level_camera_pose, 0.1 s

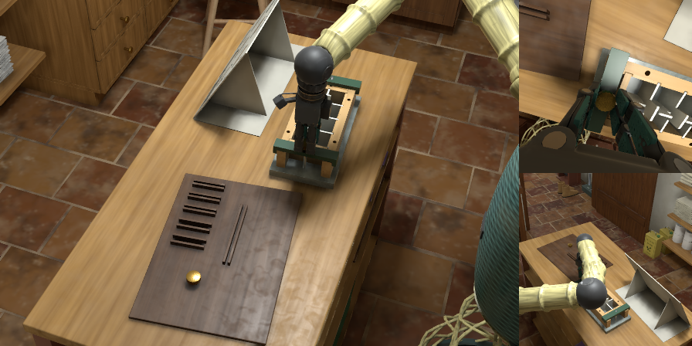R 140 1298 1376, 0 100 1, 27 -1 96, 29. Camera 1415, 1 72 70, 100 -2 0
R535824594500600501527499596029

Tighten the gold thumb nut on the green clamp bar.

R535824594499600500567500575020
